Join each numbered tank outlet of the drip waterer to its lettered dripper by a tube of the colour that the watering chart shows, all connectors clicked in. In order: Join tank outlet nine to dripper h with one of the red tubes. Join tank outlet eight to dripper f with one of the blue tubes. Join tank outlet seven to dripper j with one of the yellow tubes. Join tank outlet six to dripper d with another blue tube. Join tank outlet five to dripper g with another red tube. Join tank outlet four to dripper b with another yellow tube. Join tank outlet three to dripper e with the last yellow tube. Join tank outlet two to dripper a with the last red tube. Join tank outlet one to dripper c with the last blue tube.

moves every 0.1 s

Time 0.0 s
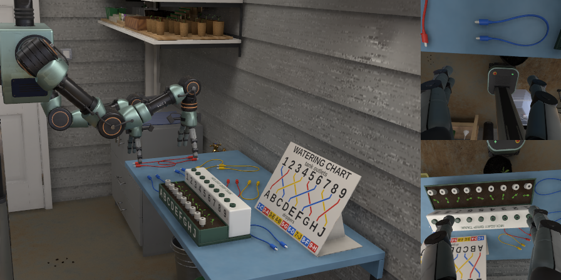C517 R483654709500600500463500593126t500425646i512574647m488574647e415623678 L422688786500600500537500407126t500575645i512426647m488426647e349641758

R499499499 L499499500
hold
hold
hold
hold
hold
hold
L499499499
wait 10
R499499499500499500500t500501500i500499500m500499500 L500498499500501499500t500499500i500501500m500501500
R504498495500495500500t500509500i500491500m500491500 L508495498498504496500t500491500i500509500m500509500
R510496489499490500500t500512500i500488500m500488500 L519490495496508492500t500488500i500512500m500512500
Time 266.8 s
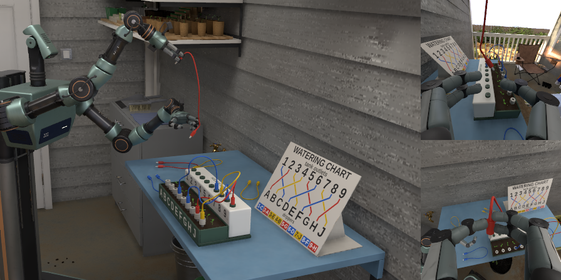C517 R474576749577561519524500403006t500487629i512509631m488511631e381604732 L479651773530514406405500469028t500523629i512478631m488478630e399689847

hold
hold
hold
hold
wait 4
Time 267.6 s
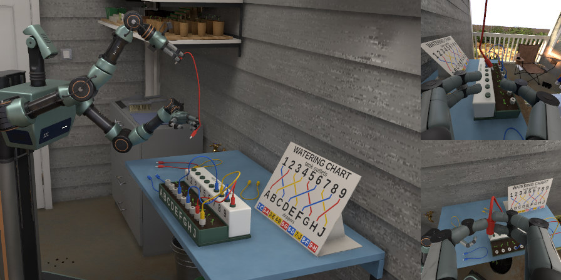C517 R474576749577561519524500403006t500487629i512509631m488511631e381604732 L479651773530514406405500469028t500523629i512478631m488478630e399689847

hold
hold
hold
hold
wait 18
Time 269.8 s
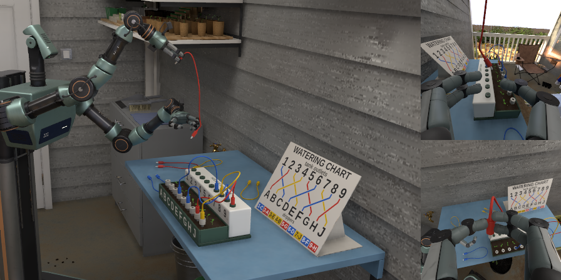C517 R474576749577561519524500403006t500487629i512509631m488511631e381604732 L479651773530514406405500469028t500523629i512478631m488478630e399689847

hold
hold
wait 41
L502498495500500506500
L506497490500500513500
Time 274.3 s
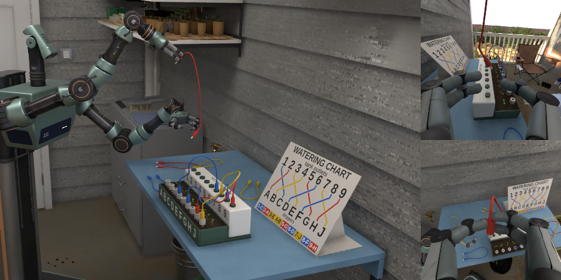C517 R474576749577561519524500403006t500487629i512509631m488511631e381604732 L479651773530515406405497469028t500523629i512478631m488478630e400689846

L510495484500500520500
L514495479501499526500
L517496472501499530500
L517499467501500528500
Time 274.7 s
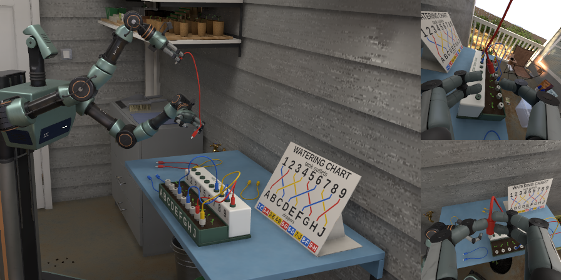C517 R474576749577561518524500403006t500487629i512509631m488511631e381604732 L485650764523525406412465469028t500523629i512478631m488478630e407680836

L512502468500500518500
L507504471500499509500
L503505479
L502503486
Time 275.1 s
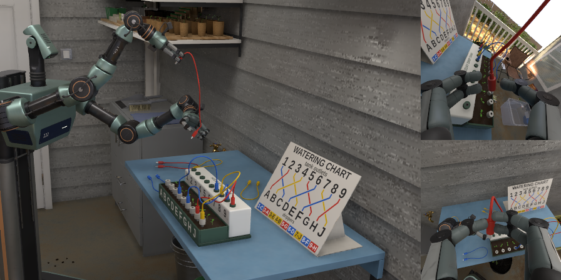C517 R474576749577561519524500403006t500487629i512509631m488511631e381604732 L489653752518529406419450469028t500523629i512478631m488478630e410672826

L500500493
hold
L499499500
hold
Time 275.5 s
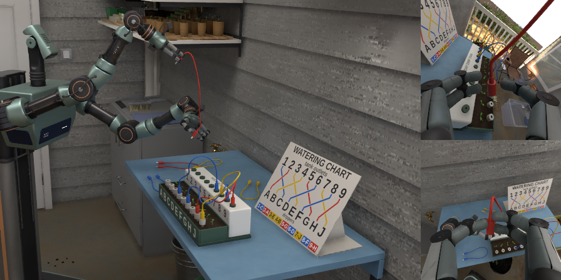C517 R474576749577561519524500403006t500487629i512509631m488511631e381604732 L489653751519529406419451468028t500523629i512478631m488478630e410672825

hold
hold
hold
hold
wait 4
